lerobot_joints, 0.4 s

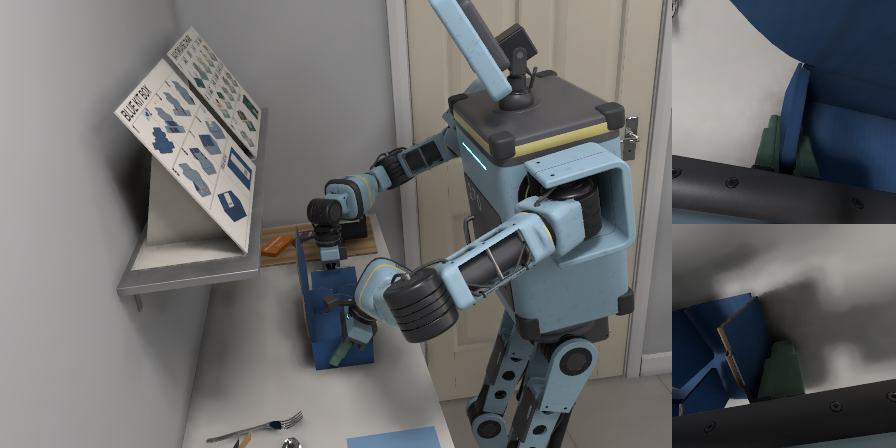R joints 55 45 -61 102 67 -84 50, 427 -217 885, 1 18 -98, -2 -98 -18, 0. L joints 88 28 -113 112 -146 71 -79, 451 100 897, 56 -2 -83, -2 -100 0, 9. Torso joints 515. Base. Camera 456 1231 1759, -3 -90 -43, -99 9 -11
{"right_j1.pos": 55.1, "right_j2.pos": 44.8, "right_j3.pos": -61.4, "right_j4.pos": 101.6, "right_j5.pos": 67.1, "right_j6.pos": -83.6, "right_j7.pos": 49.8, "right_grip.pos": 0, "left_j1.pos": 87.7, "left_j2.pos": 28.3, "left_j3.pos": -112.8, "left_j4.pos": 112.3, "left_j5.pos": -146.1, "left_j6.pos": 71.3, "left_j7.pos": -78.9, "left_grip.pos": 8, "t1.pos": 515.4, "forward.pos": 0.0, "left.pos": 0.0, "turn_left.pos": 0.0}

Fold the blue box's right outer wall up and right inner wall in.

{"right_j1.pos": 55.9, "right_j2.pos": 44.0, "right_j3.pos": -61.3, "right_j4.pos": 102.1, "right_j5.pos": 67.1, "right_j6.pos": -84.7, "right_j7.pos": 50.8, "right_grip.pos": 0, "left_j1.pos": 87.1, "left_j2.pos": 28.2, "left_j3.pos": -113.2, "left_j4.pos": 111.8, "left_j5.pos": -147.8, "left_j6.pos": 71.3, "left_j7.pos": -78.1, "left_grip.pos": 6, "t1.pos": 514.9, "forward.pos": 0.1, "left.pos": 0.0, "turn_left.pos": 0.0}
